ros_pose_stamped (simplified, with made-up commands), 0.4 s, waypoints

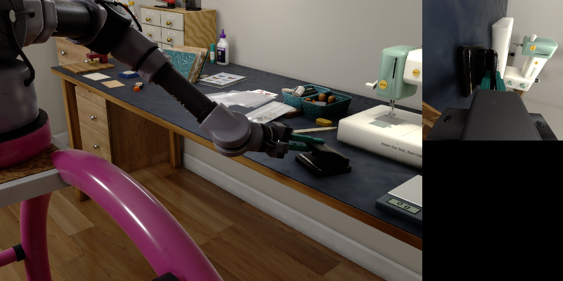R 184 -840 64, -34 -91 -25, -8 -24 97, 9. Camera -449 32 510, 71 -59 -38, -64 -77 0
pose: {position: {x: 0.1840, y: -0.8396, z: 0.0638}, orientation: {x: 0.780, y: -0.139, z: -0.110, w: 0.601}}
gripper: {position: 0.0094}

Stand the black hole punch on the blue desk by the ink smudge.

pose: {position: {x: 0.1963, y: -0.8413, z: 0.0962}, orientation: {x: 0.778, y: -0.139, z: -0.110, w: 0.603}}
gripper: {position: 0.0000}
